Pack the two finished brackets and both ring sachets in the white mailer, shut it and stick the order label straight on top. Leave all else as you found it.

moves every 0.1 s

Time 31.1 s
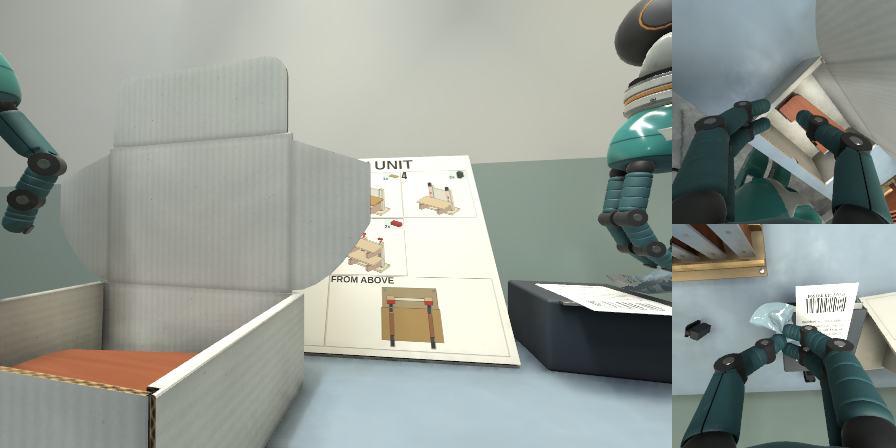C500 R583509320500600501402500522000t500494644i512506645m488505644e627456259 L425499305509598519586482548024t500520644i512479646m488479646e365458245

R444497474 L453491506508530501500t500493498i500506499m500506499
R445497474499500500500t500504498 L456492511508531501500t500506503i500497502m500497502e497519472
R445497475i500495498m500497500 L461494516508529501500t500505502e499515486
R445497475 L467495522508527501500e499508497
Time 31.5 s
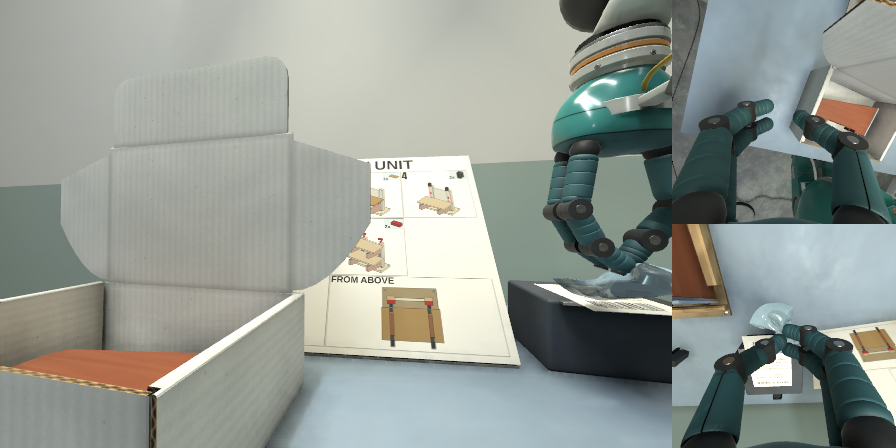C500 R558507308501600500402500522000t500494644i512506646m488504644e620453267 L406495309519595525598479504023t500520645i512480646m488480646e364466232

R445497474 L474496522507522500500i500498500m500498500
R444497474t500505498 L482497518505516500500
R445498474 L490499511503510501500
R445497475500500500500e456488528 L496500505
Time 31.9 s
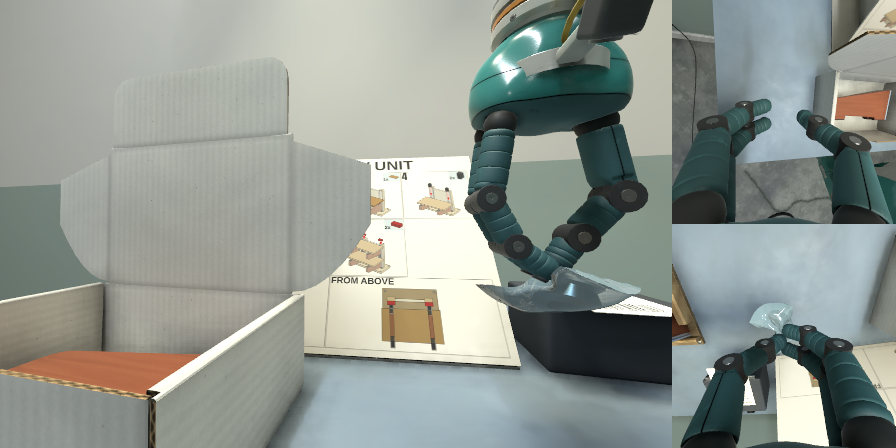C500 R533506296500600500402500522000t500494644i512506646m488504645e606450280 L397494317526593526595480477027t500523646i512478647m488478647e363466234

R445497476e453488526 L500500501
R444497477i500495498m500497499e447488523
R442498485
R441498498 L500500500
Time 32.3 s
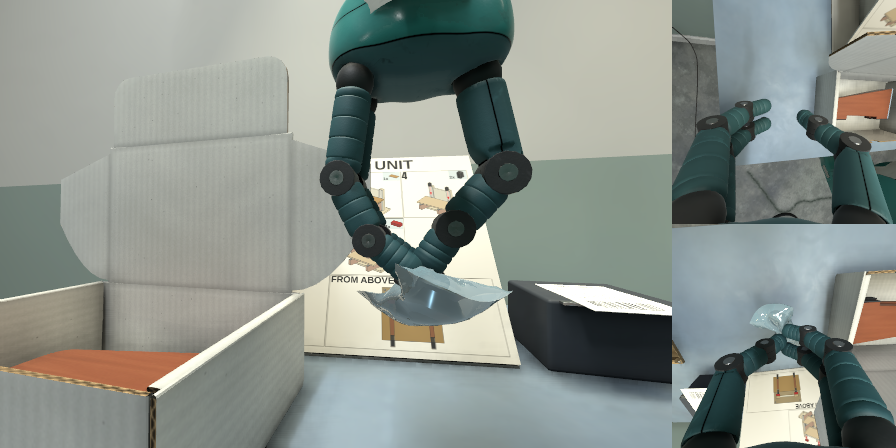C500 R508505287500600500402500522000t500494644i512506646m488503645e582445290 L397494317525593526595481477028t500523646i512478647m488478647e363466235

R442498512
R444499523t500506498
R447500527e448502504
R451500528e450501500
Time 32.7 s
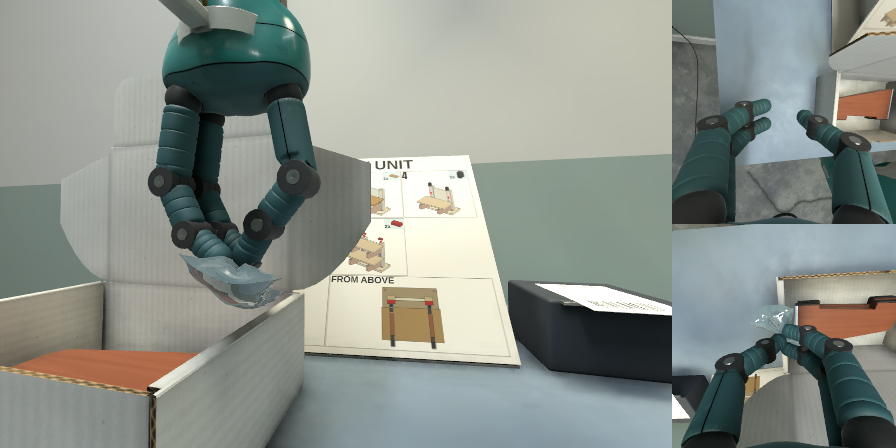C500 R486504293500600500402501522000t500494644i512506646m488503645e558446294 L397494317525593526595481477028t500523646i512478647m488478647e363466235

R459500524i500494498
R470500518
R483500511
Rt500507497m500497499
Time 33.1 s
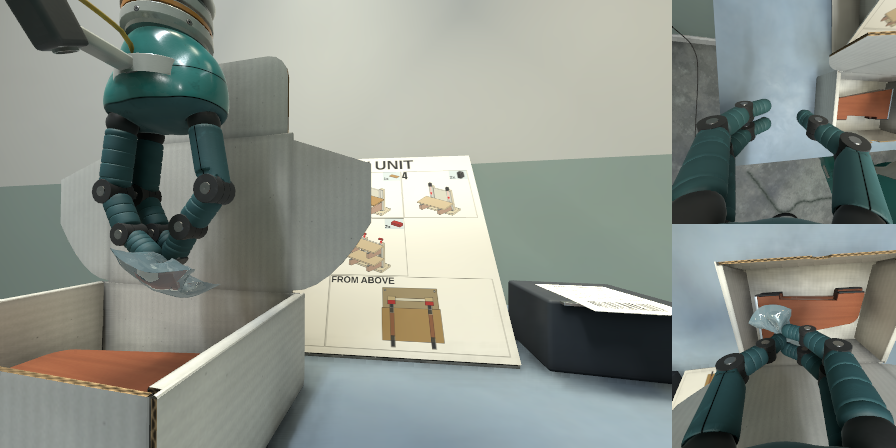C500 R469505302501600500402501522000t500494645i512506646m488503645e543447293 L397494317525593526595481477028t500523646i512478647m488478647e364466234

R499500501
hold
Rm500496498
hold
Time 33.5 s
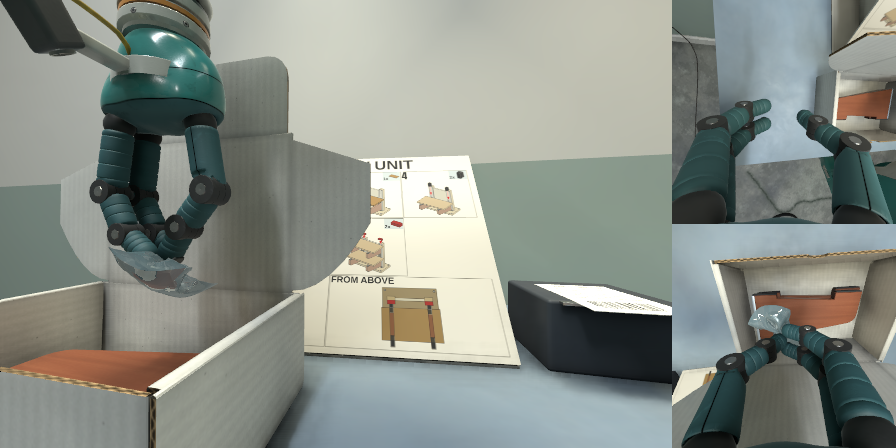C500 R469505302500600500402500522000t500495645i512506646m488503645e543447293 L397494317525593526595481477028t500523646i512478647m488478647e363466234

hold
hold
Ri500494498
hold
